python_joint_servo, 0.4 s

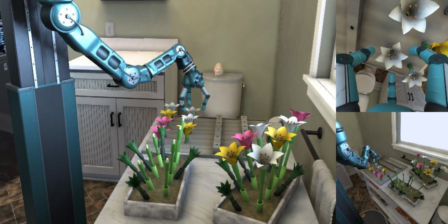R joints -84 40 71 -32 -87 -129, 196 533 100, 0 0 -100, -89 -46 0, 82, tips 0 -50 153, 43 25 152, -43 25 153. Torso joints 673. Base. Camera 1206 -621 585, -67 67 -32, 71 71 0
arm.servo_j([-1.464, 0.699, 1.244, -0.564, -1.518, -2.247])
arm.gripper.move(0.082)
arm.move_thumb(0.000, -0.050, 0.153)
arm.move_index(0.043, 0.025, 0.152)
arm.move_middle(-0.043, 0.025, 0.153)
torso.move(0.673)
base.move(0.000, 0.000, 0.000)

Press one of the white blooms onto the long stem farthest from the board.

arm.servo_j([-1.464, 0.672, 1.108, -0.575, -1.380, -2.158])
arm.gripper.move(0.069)
arm.move_thumb(0.000, -0.041, 0.153)
arm.move_index(0.036, 0.021, 0.152)
arm.move_middle(-0.036, 0.021, 0.153)
